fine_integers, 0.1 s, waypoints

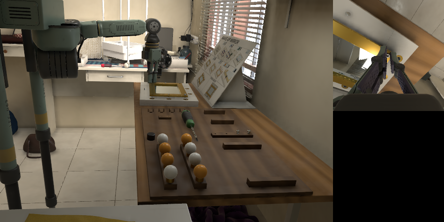R 516 462 54, 1 0 -100, -52 85 0, 6. Base. Camera 492 -881 366, 7 94 -33, 100 -6 5
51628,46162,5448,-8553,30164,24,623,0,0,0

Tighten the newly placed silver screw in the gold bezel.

51727,46175,5348,-1002,31336,0,0,-56,-6,0
